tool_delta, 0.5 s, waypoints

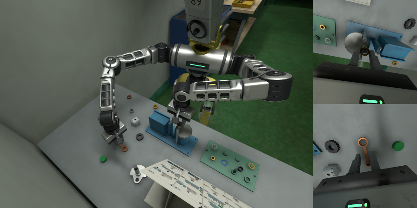R -237 707 369, 0 100 0, -68 0 -73, 26. L 80 599 405, 1 100 0, -82 0 57, 28. Base. Camera 764, -4 75 66, 100 5 0

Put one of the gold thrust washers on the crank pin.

L500500528500500500495 B500500500
